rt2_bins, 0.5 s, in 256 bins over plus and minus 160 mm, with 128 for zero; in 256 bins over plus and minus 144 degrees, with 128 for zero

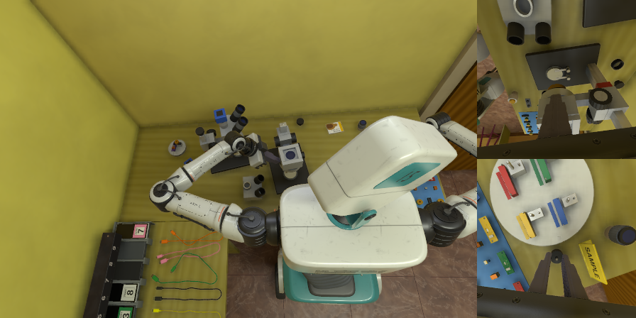R 458 -419 36, 0 0 -100, 86 -50 0, 22. L 388 174 187, 9 -53 -84, 98 19 -1, 0. Base. Camera -135 156 1240, 45 15 -88, 2 -99 -16

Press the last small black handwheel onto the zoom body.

0 128 128 124 128 128 128 255 128 128 128 128 128 128 255 128 128 128
